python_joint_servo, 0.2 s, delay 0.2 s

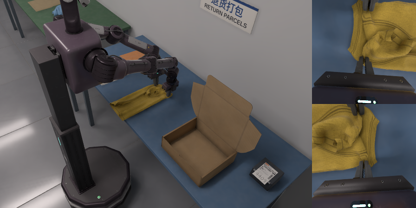R joints 68 -6 -119 18 -57 22 35, 597 -84 817, -1 10 -99, 100 0 -1, 4. L joints 71 -7 -130 25 -49 27 49, 595 58 817, 0 -11 -99, -100 0 0, 6. Torso joints 849. Base. Camera -325 -1075 2042, 45 55 -70, 79 -61 4
right.servo_j([1.188, -0.104, -2.081, 0.308, -0.986, 0.377, 0.609])
right.gripper.move(0.004)
left.servo_j([1.239, -0.119, -2.275, 0.437, -0.853, 0.468, 0.851])
left.gripper.move(0.006)
torso.move(0.849)
base.move(0.000, 0.000, 0.000)

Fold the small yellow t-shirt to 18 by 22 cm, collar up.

right.servo_j([1.245, 0.153, -1.853, 0.770, -1.011, 0.054, 0.664])
right.gripper.move(0.006)
left.servo_j([1.336, 0.064, -2.126, 0.801, -0.867, 0.228, 0.891])
left.gripper.move(0.001)
